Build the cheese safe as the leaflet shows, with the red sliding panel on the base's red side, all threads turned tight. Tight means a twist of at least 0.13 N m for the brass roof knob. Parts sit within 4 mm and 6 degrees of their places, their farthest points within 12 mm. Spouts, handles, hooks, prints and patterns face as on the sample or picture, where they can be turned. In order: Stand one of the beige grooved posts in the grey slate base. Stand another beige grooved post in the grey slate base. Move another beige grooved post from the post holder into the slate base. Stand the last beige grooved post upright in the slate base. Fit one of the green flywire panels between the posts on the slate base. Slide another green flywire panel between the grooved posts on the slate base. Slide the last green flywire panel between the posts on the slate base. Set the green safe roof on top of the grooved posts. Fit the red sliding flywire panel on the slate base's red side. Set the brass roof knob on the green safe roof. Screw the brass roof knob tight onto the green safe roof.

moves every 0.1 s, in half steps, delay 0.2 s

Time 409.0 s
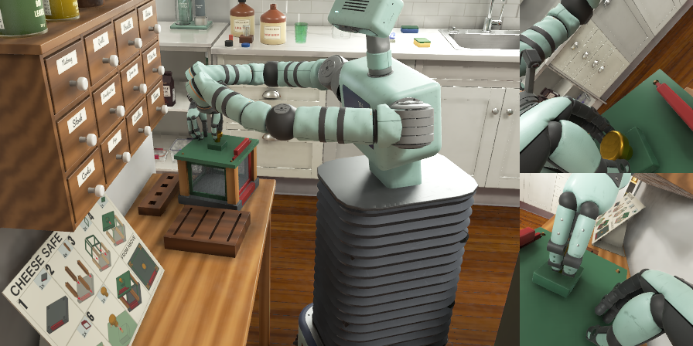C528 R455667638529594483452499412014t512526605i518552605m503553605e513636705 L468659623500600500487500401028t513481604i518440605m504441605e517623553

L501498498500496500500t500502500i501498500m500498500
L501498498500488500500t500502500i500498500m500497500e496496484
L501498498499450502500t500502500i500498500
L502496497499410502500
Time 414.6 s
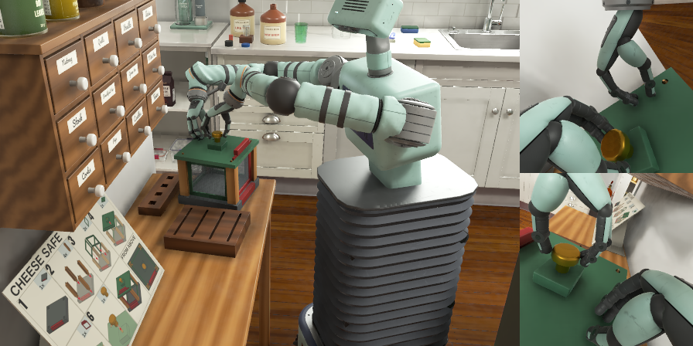C528 R455667638529594483452499412014t512526605i518552605m504553605e513636705 L468660622500600500600500504034t512484604i518436606m503437605e517604552

hold
Lt501496501i500506500m500505500
L503498499500502500500
L501498498501530498500
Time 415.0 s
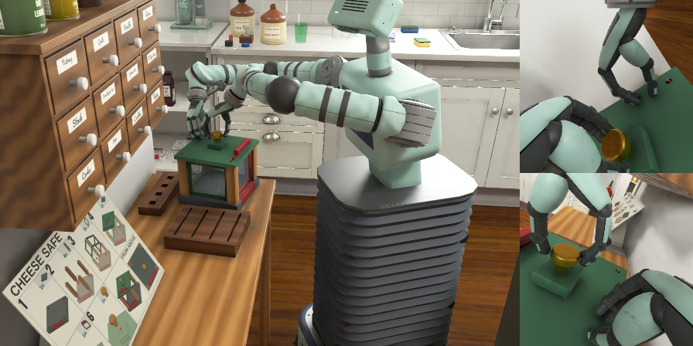C528 R455667638529594483452499412014t512526605i518552605m503552605e513636705 L468660622500600500600500504031t512483604i518438606m503439605e517604553

L501498498501574498500t501492498i500507498m500501499
L501498498500602500500t501482494i499514496m500504498e486542426
L500498500500612500500t501480494i499515496
L500498500501614498500t501484495
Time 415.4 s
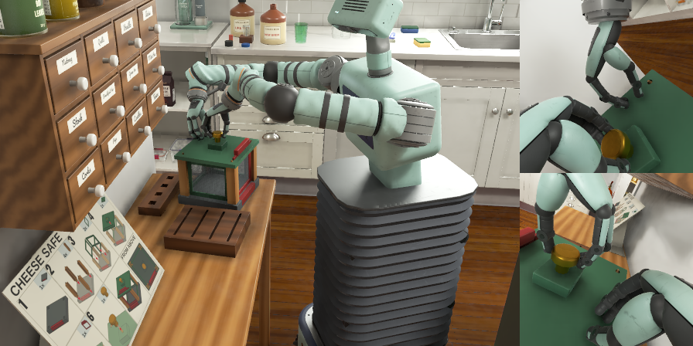C528 R455667638529594483452499412013t512526605i518552605m503552605e513636705 L468660622500600499591499458026t513479604i518438606m503441604e515610542

Rm499504502 L500498500503612499500t502482494i500518495m501506498
L499498502502612501500t502483495m501506499
Rm499504502 L499496502500610500500t502484496i500517496
L502498501500588500500t502485496i499516496m500504499
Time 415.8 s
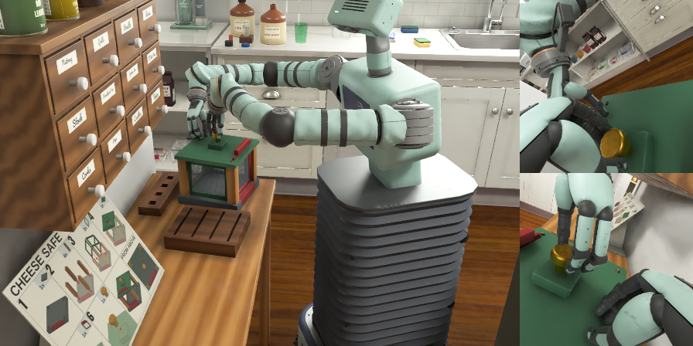C528 R455667638529594483452499412013t512526605i518552605m503552605e513636705 L468660622500600499527499404025t512478604i518439605m504442604e515622541

L505498499502544501500t501487497i499513497m500503499
Lt502490498i500510498m500502500
Lt503492498i500508498m500501499
Lt503494499i500508499m500501500
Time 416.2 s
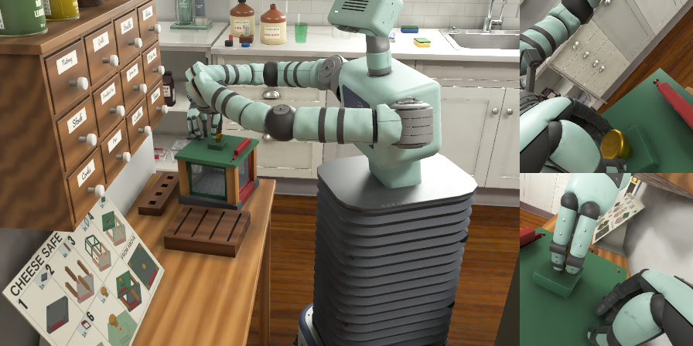C528 R455667638529594483452499412014t512526605i518552605m503553605e513636705 L468660623500600501487501401026t511479604i518439606m503442605e517623552

L504498498500500500500i500507499
hold
Lt503494499
Rm500504503
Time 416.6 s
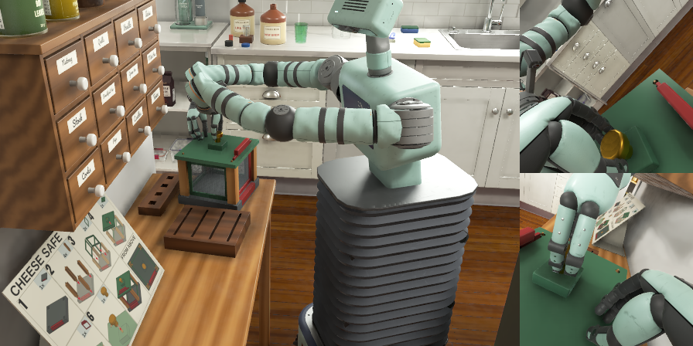C528 R455667638529594483452499412014t512526605i518552605m503553605e513636705 L468660623501600501486501401027t511480604i518439606m503442605e517623552

Lt502496499i500505499
L502498497499498502500t500499500i500501500m500501500
L502498497497496501500t500501500i500499500m500499500
L502498497497494501500t500501500i500498500m500498500e499490495
Rm499504502 L502498497499480502500t500502500i500498500m500497500e493492473
L500496496499440502500t500503500i500498500m500497500
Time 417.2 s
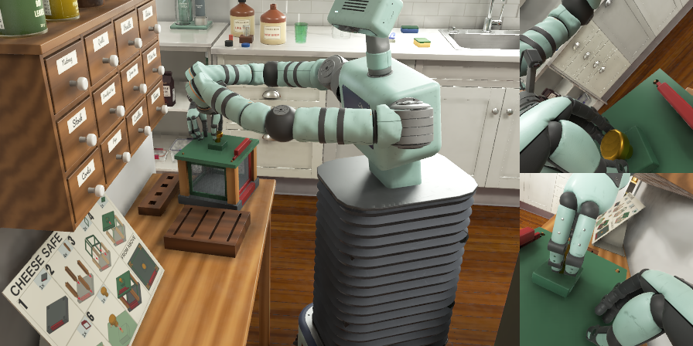C528 R455667638529594483452499412014t512526605i518552605m504553605e513636705 L468660623501600500488500401029t511481604i518437606m503441605e516622551

L502498497500404500500i500498500m500497500
L505500496500392500500i500498500
L505498499500390500500t501502500i500499500
L506496501503388499500t501501500i500501500
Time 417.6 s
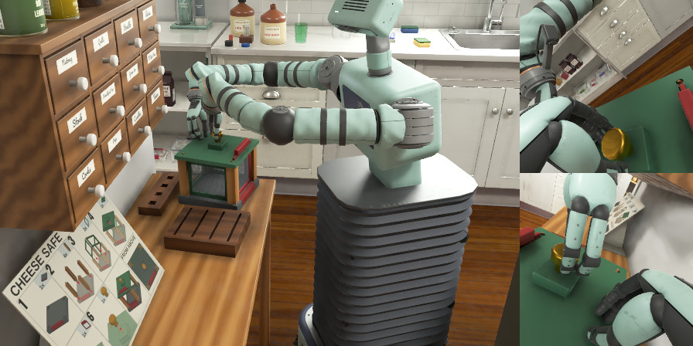C528 R455667638529594483452499412013t512526605i518552605m504552605e513636705 L468660622500600499549499413035t511484604i518435606m503437605e514615538

Rm499504503 L504496500503388499500
Rm499504503 L503496499502388501500t501500500
L500496500501400503500i500501499e517482580
L500496500499444502500
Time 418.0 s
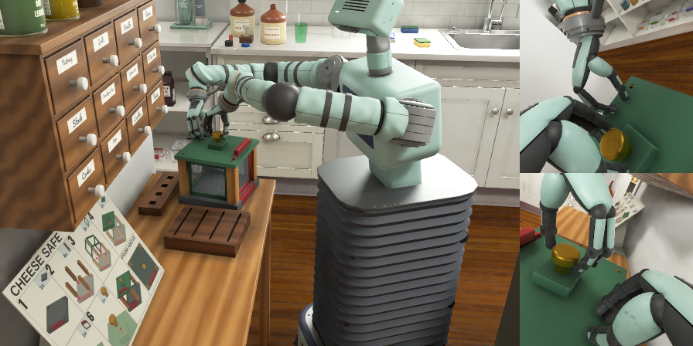C528 R455667638529594483452499412014t512526605i518552605m503553605e513636705 L469660622501600500595499469036t512484604i518435606m503437605e517600548

L503496499500482500500
hold
L501498498
Lt500496500i500503500m500504500
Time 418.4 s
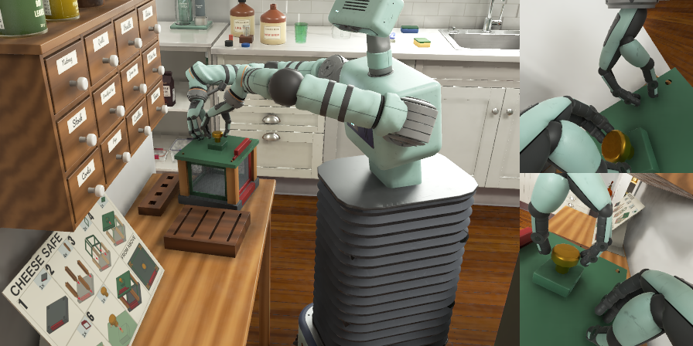C528 R455667638529594483452499412014t512526605i518552605m503553605e513636705 L468659622499600500600501504035t512484604i518436605m503437605e518600553

L502498501498502499500t500495500i500504500m500505500
Rm499504502 L502498501499518497500
L501500498501560498500t501499500m500501500
L499500497500598500500t502484496i499510498m501505498
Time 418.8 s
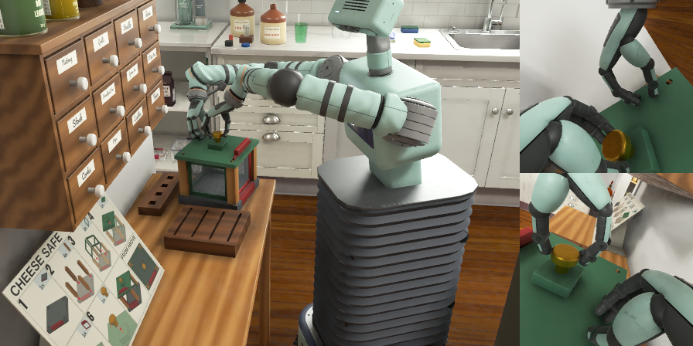C528 R455667638529594483452499412014t512526605i518552605m503553605e513636705 L469659622500600500600500499029t512481604i518438605m503441605e518601552

L499498497500612500500t503470489i499520494m501509496
L499498497501612498500t503468486i499523492m501511495
L498498499503612499500t503471488i499523493m500511496
L497498501502614501500t502475490i499520494m500510497
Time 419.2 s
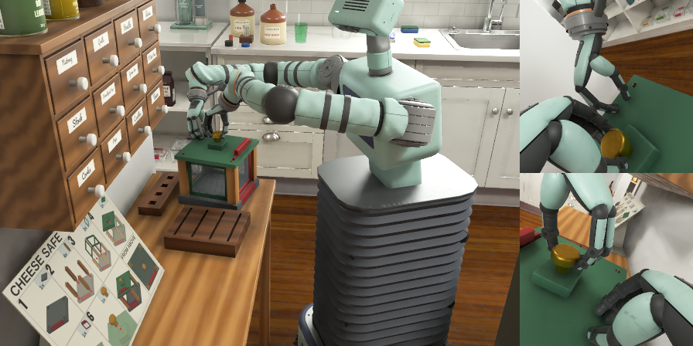C528 R455667638529594483452499412013t512526605i518552605m503552605e513636705 L468660622501600499569499428024t513477604i518438605m504442604e515612538

L497498501500610500500t501479493i499518496m500508498
L500498500500598500500t500485495i499513497m501505499
L503498499502560501500t499491497i499510498m501503499
Rm500504503 Lt499494499i500508499m501502500
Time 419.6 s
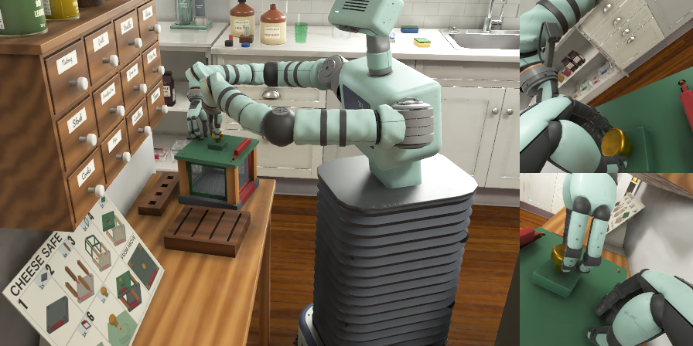C528 R455667638529594483452499412014t512526605i518552605m503553605e513636705 L467659622500600499504499400024t513477604i518438605m503443605e516622550

L502498497500502500500t500496499i500506499m500502500
Lt500496499i500505499
hold
Rm499504502 Lt501492498i499509498m501504498
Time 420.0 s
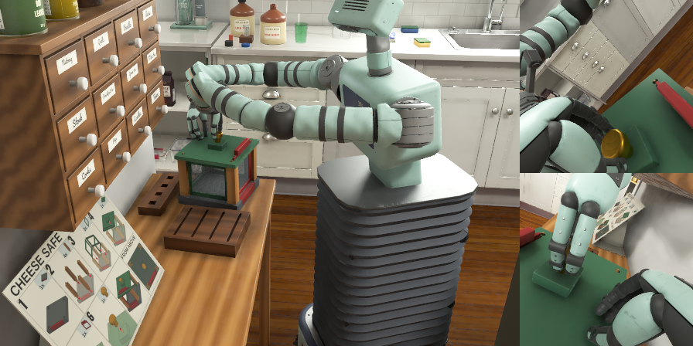C528 R455667638529594483452499412014t512526605i518552605m504553605e513636705 L467659622501600501486501401026t512479604i518438605m503442605e517622553

Lt501486497i499513497m501505498
L502498497t502483496i499514497m501506498
Rm499503502 Lt501488497i500510498m500504499e501510505
L502498497499496502500t500498500i500502500m500501500
Lt500502500i500499500m500499500
L501498498500494500500t500502500i500498500m500498500e498494496
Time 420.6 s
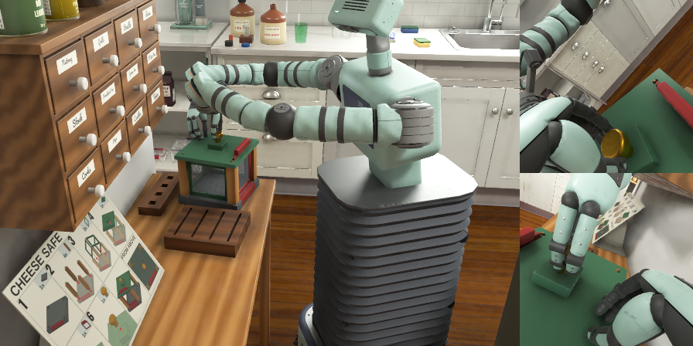C528 R455667638529594483452499412014t512526605i518552605m504553605e513636705 L468660622500600500487501401025t512478604i518438605m503442605e517623552

L501498498500480500500t500503500i500498500m500498500e494494478
L501498498497440501500i500498500m500498500
L502498497498404499500
L507498497502392501500t501502500m500498500
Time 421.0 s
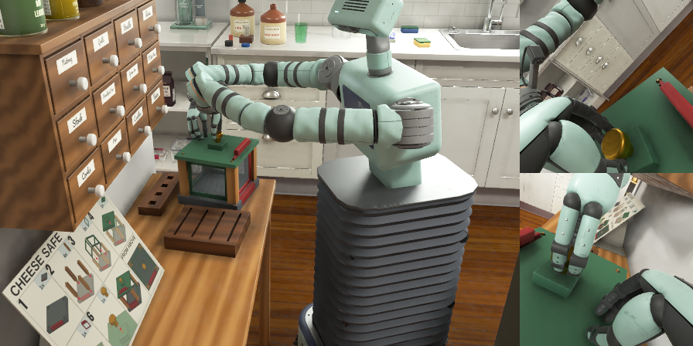C528 R455667638529594483452499412014t512526605i518552605m503553605e513636705 L467659622500600499501499400031t512481604i518436605m503440605e515622545

Rm499503503 L507496500502390501500t501502500i500501500m500498500
L506496501503388499500t501502500i499502500
L503498502503388499500
L502498501500388500500t500501500e518444576
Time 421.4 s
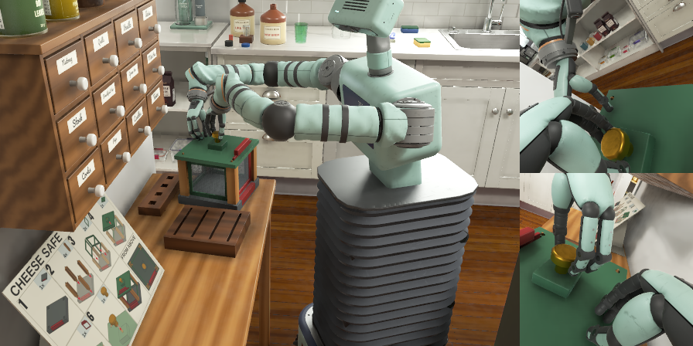C528 R455667638529594483452499412014t512526605i518552605m503552605e513636705 L468660622500600500581499441034t512483604i518436605m503437605e515609539

Rm500504502 L501496498500402500500t500501500
L503494499499444502500
L502496501500482500500
L501498498
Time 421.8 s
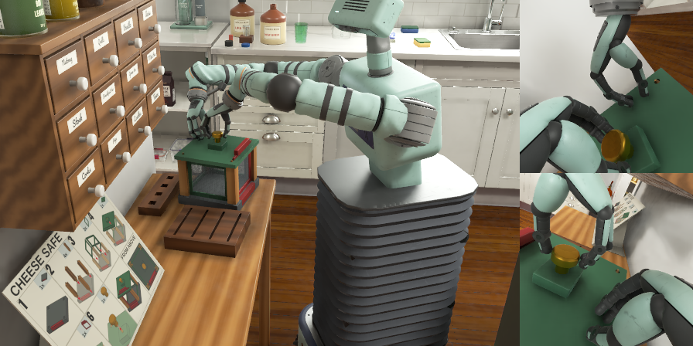C528 R455667638529594483452499412014t512526605i518552605m503553606e513636705 L468660622500600500600500501035t513484604i517437605m503437605e518600553

Rm499503502 L501498498500500500500
Lt500497500i500504500m500504500
L503498499500502500500t500496500i500505500m500505500
L503498499500518500500t500498500i500502500m500502500
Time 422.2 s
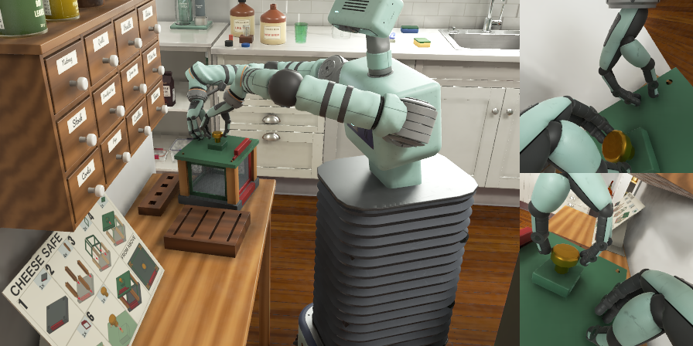C528 R455667638529594483452499412014t512526605i518552605m504552605e513636705 L468660622500600500600500504035t512484604i517437605m503437605e518601554

L500498500500560500500t501486497i500509498m500503499
L500498500501596498500t503472491i500519494m501508497
L499498497501610498500t504465485i500525491m501511496
L499498497500614500500t503470488i499523492m500509497
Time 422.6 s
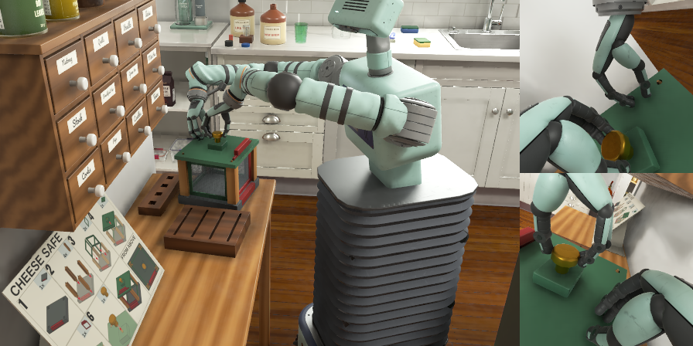C528 R455667638529594483452499412014t512526605i518552605m503553605e513636705 L468660622500600500596500473027t513480604i517440605m503441605e516605544

L498498499500614500500t503472489i498522493m500509497
L497498501502612501500t503478492i497519494m500507498
L498498499502610501500t502484495i499515496m501504499
L500498500501600498500t501490498i500510498m501501500
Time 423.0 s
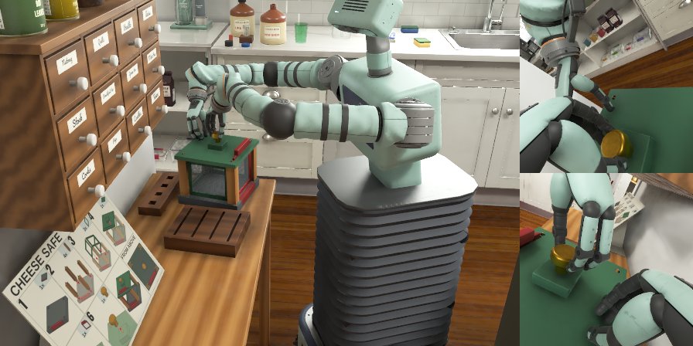C528 R455667638529594483452499412014t512526605i518552605m503553605e513636705 L468659622500600499533499406024t513478604i518440605m503443604e515620540

L503498499501560498500t499494499i500508499m501500500
Lt498496499i500507499
Lt499497499i499506499
Lt500498500i499505499m500501500
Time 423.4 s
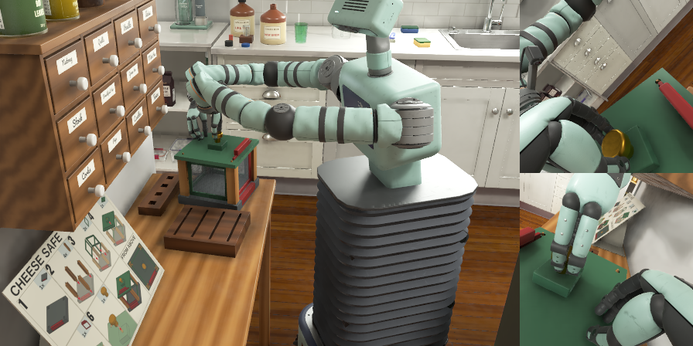C528 R455667638529594483452499412014t512526605i518552605m504553605e513636705 L468659623500600500487500401026t513480604i518439606m504442605e517622552

Rm499503502 Lt501495499i499508498
Lt501490498i500511497m500503499
Lt502487497i500513497m500504499
Lt501492498i500508498m500502499e503510507
L501498498500498500500t500499500i499502500m500501500
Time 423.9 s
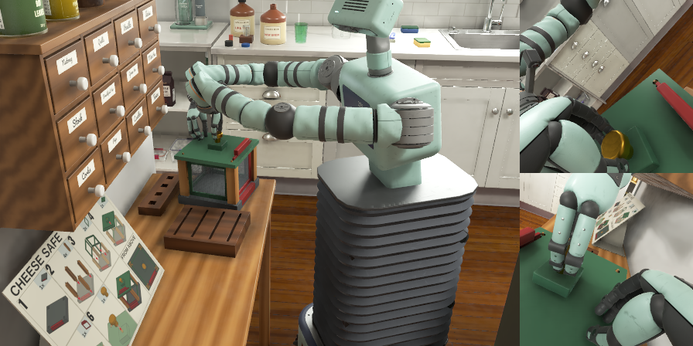C528 R455667638529594483452499412014t512526605i518552605m503553605e513636705 L468659623500600500487500401026t512479604i518439605m503442605e517622552

L501498498500496500500t500502500i499499500m500499500
L501498498500494500500t500502500i499498500m500498500e500496493
L501498498500480500500t500503500i500498500m500497500e495496474
L500498496500440500500t500503500i500498500m500497500
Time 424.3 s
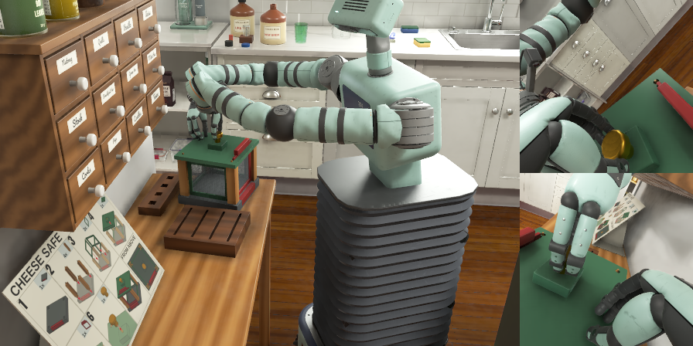C528 R455667638529594483452499412014t512526605i518552605m503553605e513636705 L468659622500600500489500401029t512481604i518438606m503441605e516623552

L503498495500404500500i500498500
L507498497500392500500i500499500m500498500
L506498501503390499500
L505498503503390499500
